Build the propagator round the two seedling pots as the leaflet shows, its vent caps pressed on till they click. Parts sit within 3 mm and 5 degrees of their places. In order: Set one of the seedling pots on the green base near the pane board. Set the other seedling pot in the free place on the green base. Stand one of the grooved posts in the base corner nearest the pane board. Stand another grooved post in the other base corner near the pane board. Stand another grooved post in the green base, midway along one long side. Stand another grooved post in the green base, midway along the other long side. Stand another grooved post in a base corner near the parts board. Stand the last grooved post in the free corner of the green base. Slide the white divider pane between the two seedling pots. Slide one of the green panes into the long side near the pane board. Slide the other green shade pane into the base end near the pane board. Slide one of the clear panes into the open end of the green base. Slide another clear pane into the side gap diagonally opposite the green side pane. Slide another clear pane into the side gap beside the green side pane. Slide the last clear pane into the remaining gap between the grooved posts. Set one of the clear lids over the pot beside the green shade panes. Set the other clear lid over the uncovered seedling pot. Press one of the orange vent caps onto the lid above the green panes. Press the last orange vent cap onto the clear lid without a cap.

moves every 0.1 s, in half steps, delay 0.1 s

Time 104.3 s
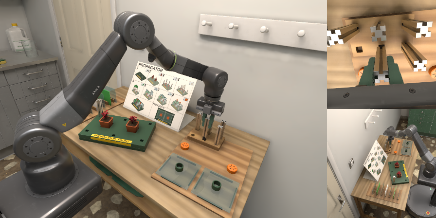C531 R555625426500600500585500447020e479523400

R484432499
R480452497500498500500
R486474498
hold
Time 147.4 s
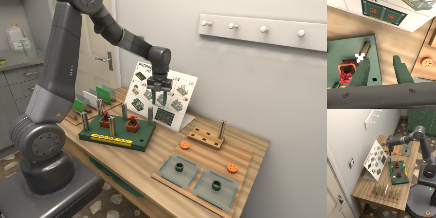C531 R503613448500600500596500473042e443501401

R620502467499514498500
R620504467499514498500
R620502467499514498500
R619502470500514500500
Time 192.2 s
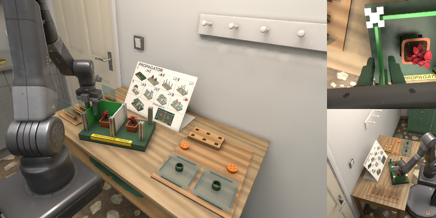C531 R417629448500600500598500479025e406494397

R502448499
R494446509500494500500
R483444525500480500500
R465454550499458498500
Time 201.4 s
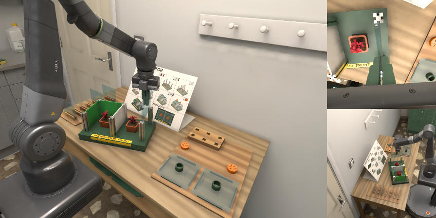C531 R485606434500600500598500479003e429492385

hold
hold
R497520500
R497542500
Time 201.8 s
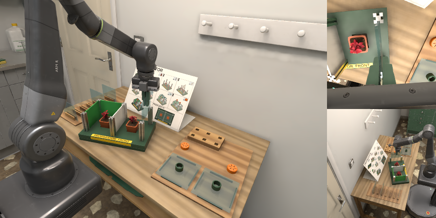C531 R485606434500600500598500479003e429492386

R500560500
R500568500
R499568498
R499558498
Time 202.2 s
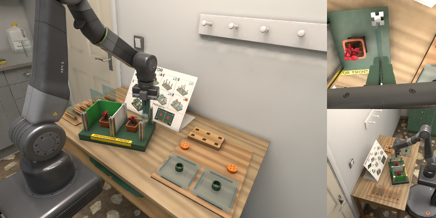C531 R485619434500600500598500479003e434495393

R499542498
R499528498
R499512498
hold
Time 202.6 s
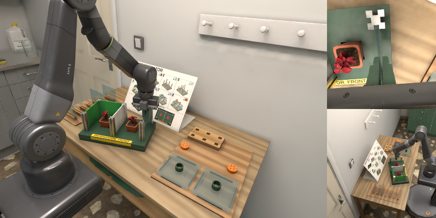C531 R485629434500600500598500479003e438499399

R499500498
hold
R499500498500500500521
hold
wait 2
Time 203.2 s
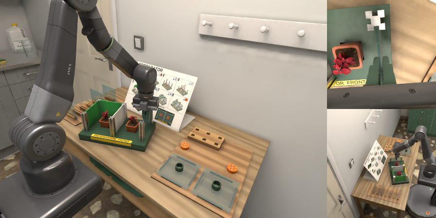C531 R485629434500600500598500479015e439499399

hold
hold
R499496498
R499480498
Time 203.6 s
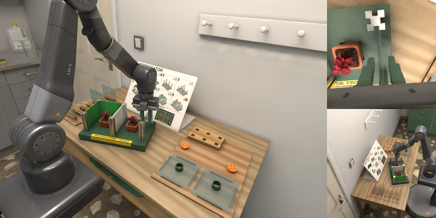C531 R485629434500600500598500479024e439499399

R499462498
R499452498
R496448501
R484444505500496500500
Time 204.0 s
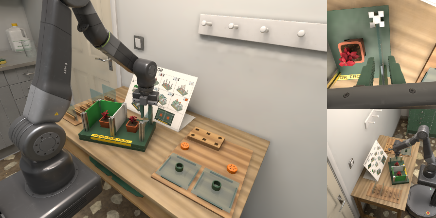C531 R485621434500600500598500479024e436496395

R464446509500490500500
R431462521500480500500
R398480533500468500500
R381492537500464500500
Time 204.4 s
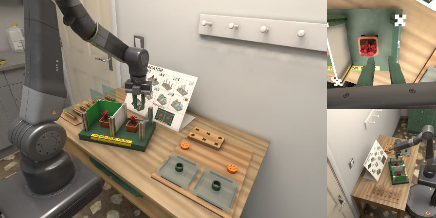C531 R474612438500600500600500490024e427492388

R379498538501464502500
R379500538501464502500
R379500538501464502500
R379502538501462502500
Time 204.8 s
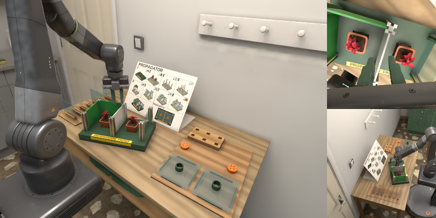C531 R448611446501600500598499518024e417490385

R381502537500462500500
R381502540498464501500
R381502540500464503500
R381502540501464502500
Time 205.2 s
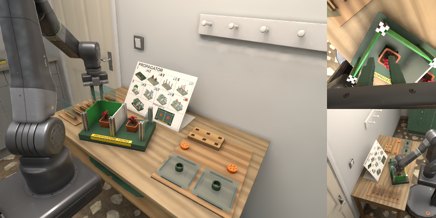C531 R421611455501600499589499545024e409491387

R381502537501464502500
R379504538501462502500
R382506539501462502500
R388516537500466503500
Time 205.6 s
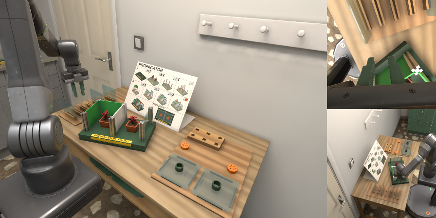C531 R395612464501600500573499568024e400493393

R400524533500470503500
R433532524501478502500
R465532513501488502500
R488520504
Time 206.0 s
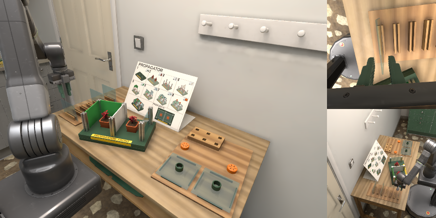C531 R377618470501600500559500581024e391497401

R497506500
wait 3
R502500499
R503500498
hold
